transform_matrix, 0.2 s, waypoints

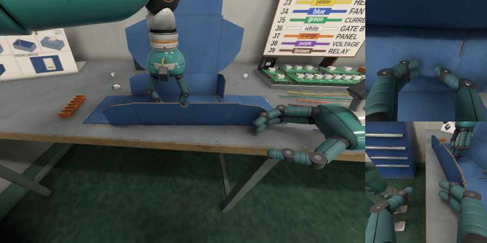R 350 -173 834, 8 90 -42, 100 -6 6, 50, tips 0 -34 145, 12 33 147, -12 33 146. L 499 40 818, 1 0 -100, 2 100 1, 27, tips 0 23 144, 12 -21 145, -12 -21 145. Base. Head 0 42. Camera 189 0 1023, 74 0 -67, 0 -100 0
right matrix: -0.032 0.996 0.082 0.350 0.427 -0.061 0.902 -0.173 0.904 0.064 -0.424 0.834; gripper: 0.050; thumb: 0.000 -0.034 0.145; index: 0.012 0.033 0.147; middle: -0.012 0.033 0.146
left matrix: -1.000 0.015 0.013 0.499 0.015 1.000 0.005 0.040 -0.013 0.005 -1.000 0.818; gripper: 0.027; thumb: 0.000 0.023 0.144; index: 0.012 -0.021 0.145; middle: -0.012 -0.021 0.145
base: 0.000 0.000 0.000
head: 0.001 0.734

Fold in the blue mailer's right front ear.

right matrix: -0.055 0.997 0.054 0.386 0.426 -0.026 0.904 -0.173 0.903 0.073 -0.423 0.830; index: 0.012 0.034 0.147
left matrix: -1.000 0.013 0.006 0.498 0.013 1.000 0.002 0.041 -0.006 0.002 -1.000 0.807; gripper: 0.034; thumb: 0.000 0.027 0.146; index: 0.012 -0.025 0.146; middle: -0.012 -0.025 0.146
head: 0.002 0.734
